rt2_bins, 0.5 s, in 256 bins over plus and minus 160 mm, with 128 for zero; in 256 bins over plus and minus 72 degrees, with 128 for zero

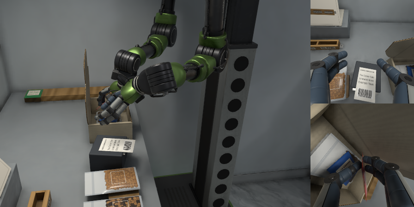R 422 53 914, 56 -48 -67, 52 -43 74, 1, tips 0 -8 144, 12 9 146, -12 11 146. L 436 317 1018, 75 -13 -64, -17 -98 0, 65, tips 0 41 145, 12 -41 147, -12 -41 147. Base. Camera 465 1151 1463, -20 -87 -45, -98 21 3

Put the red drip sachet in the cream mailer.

0 130 128 106 128 128 128 255 128 128 128 128 128 128 128 128 128 128 128 128 128 128 128 123 128 128 128 128 128 128 128 128 128 128 128 128
